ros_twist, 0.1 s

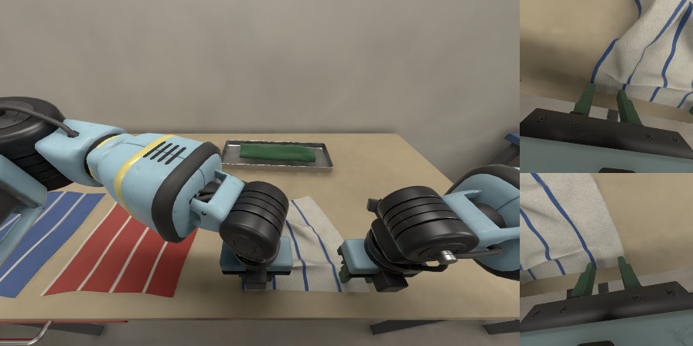R 322 -199 887, 0 0 -100, 0 -100 0, 41. L 324 6 893, 0 1 -100, -1 -100 -1, 40. Base. Head 0 43. Camera 207 0 1288, 73 0 -68, 0 -100 0

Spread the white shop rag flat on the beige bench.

right_twist: {linear: {x: 0.030, y: -0.039, z: 0.110}, angular: {x: 0.00, y: -0.01, z: 0.22}}
right_gripper: {position: 0.043}
left_twist: {linear: {x: 0.028, y: 0.148, z: 0.082}, angular: {x: 0.04, y: 0.04, z: -0.38}}
left_gripper: {position: 0.042}
cmd_vel: {linear: {x: 0.000, y: 0.000}, angular: {z: 0.00}}
head: {pan: 0.00, tilt: 0.00}
